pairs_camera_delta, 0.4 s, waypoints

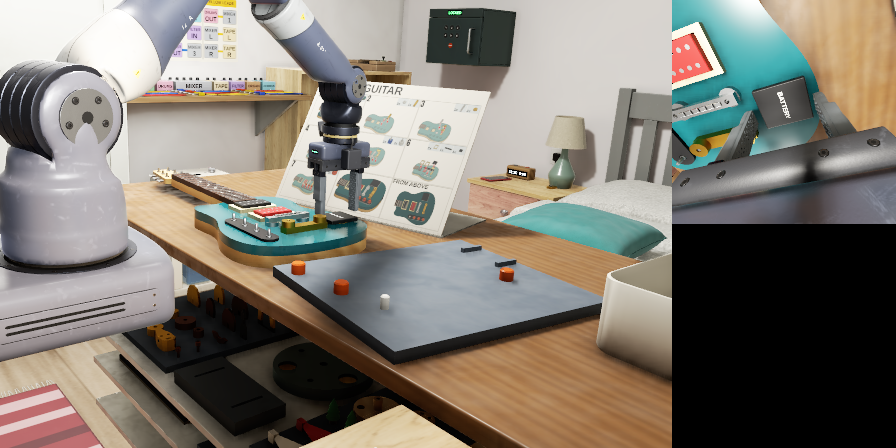R 2 -33 1226, -5 96 26, 79 -13 61, 69. Base. Camera 354, 4 -96 -26

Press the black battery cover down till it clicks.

position x=+0 y=+0 z=+0 rotation rx=+0.2 ry=+0.3 rz=+0.2 grip=-45 | base forward=+0 left=-1 turn_left=+0.0
